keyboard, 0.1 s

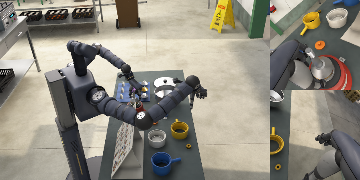R 272 972 1299, -1 100 0, 51 0 86, 96, tips 15 -12 123, 21 106 124, 4 106 125, -13 107 122, -28 104 102. L -88 1193 1687, -14 96 -24, -85 0 53, 42, tips 14 -8 125, 15 -86 126, 6 -44 68, -10 -41 61, -21 -40 55. Base. Camera 1336, -4 55 83, 100 7 0

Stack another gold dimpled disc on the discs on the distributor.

L> d5 r2 w20 q1 z5 index 0 -1 1 middle 0 0 2 ring 0 0 1 little 0 0 1
